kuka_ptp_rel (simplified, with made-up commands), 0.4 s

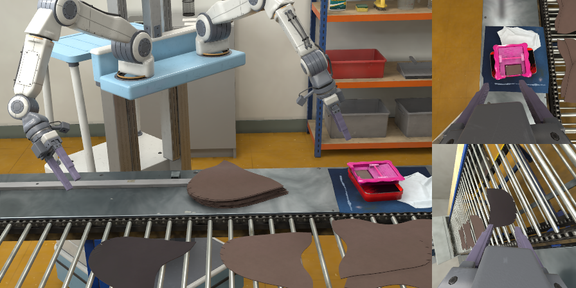R joints 78 53 99 68 50 -52, 543 -608 176, 71 8 -70, -70 -8 -71, 48. L joints -10 58 75 -33 38 85, 880 158 174, 30 29 -91, 76 -65 4, 68. Torso joints 818. Camera 1839 -1310 889, -66 63 -40, 70 71 -3

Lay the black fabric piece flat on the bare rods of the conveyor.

R: PTP_REL {A1 0.09, A2 -0.17, A3 0.15, A4 -0.08, A5 0.05, A6 0.00}
